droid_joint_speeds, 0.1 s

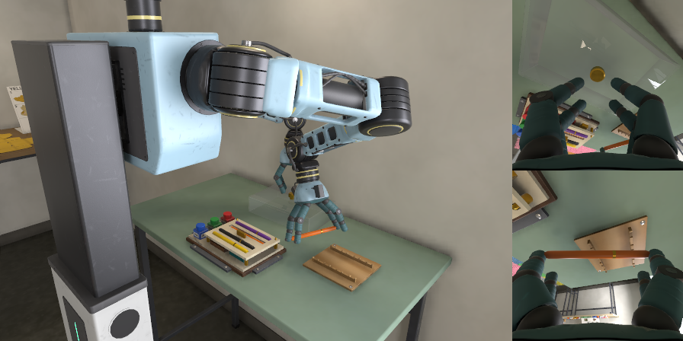R joints 80 30 -116 99 -103 85 -84, 379 -186 79, -14 -38 -92, 93 -36 1, 112, tips 19 -76 126, 19 75 126, -19 69 129, -19 -70 129. L joints 74 7 -97 57 -93 74 -5, 517 12 102, -8 -5 -100, 55 -83 0, 36, tips 19 26 131, 19 -26 131, -19 -25 131, -19 25 131. Torso joints 780. Base. Camera -318 -652 557, 67 66 -35, 70 -71 0

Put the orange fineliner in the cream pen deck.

[-0.03, -0.18, 0.07, -0.03, 0.33, -0.01, 0.80, 0.00, 0.000, 0.040, 0.010, 0.000, -0.060, 0.010, 0.000, -0.070, 0.019, 0.000, 0.060, 0.019, 0.00, 0.00, 0.00, 0.01, 0.00, 0.00, 0.00, 0.68, 0.000, 0.000, 0.000, 0.000, 0.000, 0.000, 0.000, 0.000, 0.000, 0.000, 0.000, 0.000, -0.001, 0.000, 0.000, 0.00]
